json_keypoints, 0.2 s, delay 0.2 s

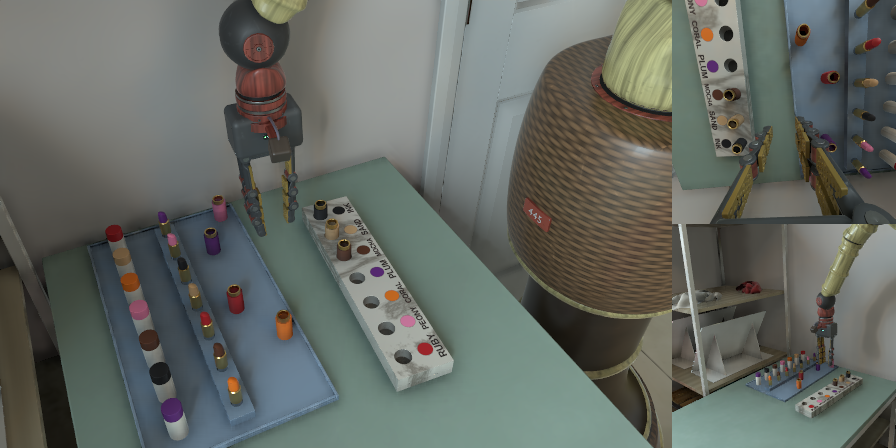R 595 -123 879, -1 0 -100, 100 -5 -1, 35. Base. Camera 799 549 1480, -31 -68 -67, -91 42 0
{"arm": {"points": [596.0, -122.7, 999.1, 567.9, -121.4, 879.3, 622.4, -123.9, 878.9]}, "base": [0.0, 0.0, 0.000]}

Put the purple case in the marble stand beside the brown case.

{"arm": {"points": [666.6, -170.9, 987.6, 639.5, -169.9, 867.6, 694.0, -172.6, 867.7]}, "base": [0.0, 0.1, 0.000]}
